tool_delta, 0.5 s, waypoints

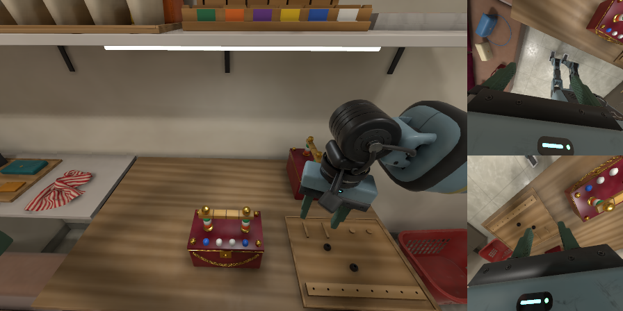R 181 340 233, -1 100 0, -93 0 38, 50. L -326 203 98, 0 100 0, 99 0 12, 110. Base. Head -7 37. Camera 1409, 0 60 80, 100 0 0

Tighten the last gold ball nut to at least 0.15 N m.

R500498500500500500500 L500500500 B500500500 E500500
